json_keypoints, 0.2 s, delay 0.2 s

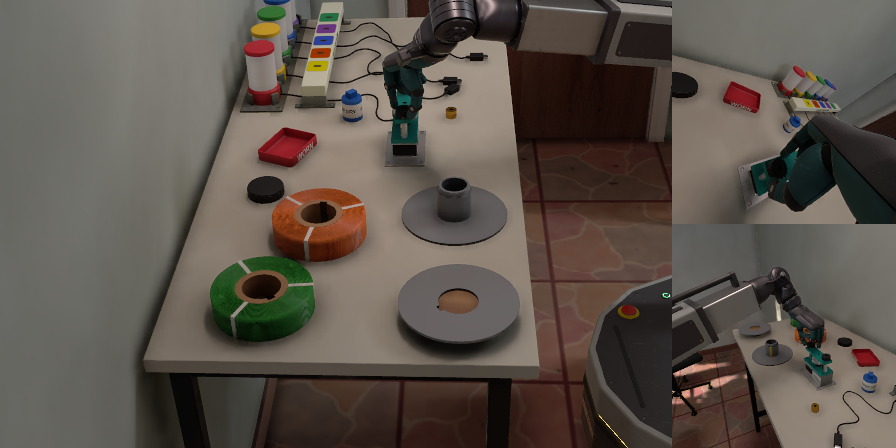R 697 51 110, 1 1 -100, 57 -82 0, 15, tips 15 24 122, 15 72 123, 6 36 86, -9 32 78, -18 32 70. Base. Camera 756 1607 954, 4 -82 -57, -100 0 -6
{"arm": {"points": [695.4, 49.2, 229.9, 686.8, 64.9, 110.0, 706.7, 36.4, 109.9], "thumb": [15.3, 24.1, 122.0], "index": [15.1, 71.7, 122.9], "middle": [6.1, 35.9, 86.3], "ring": [-8.6, 31.7, 78.3], "little": [-17.8, 32.1, 69.7]}, "base": [0.0, 0.0, 0.000]}

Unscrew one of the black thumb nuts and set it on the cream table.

{"arm": {"points": [695.8, 51.7, 230.4, 697.4, 61.7, 110.4, 695.4, 41.8, 110.4], "thumb": [16.2, 37.5, 118.0], "index": [17.0, 58.0, 120.6], "middle": [6.0, 34.8, 83.3], "ring": [-8.6, 30.8, 74.4], "little": [-17.3, 31.6, 66.8]}, "base": [0.1, 0.0, 0.000]}
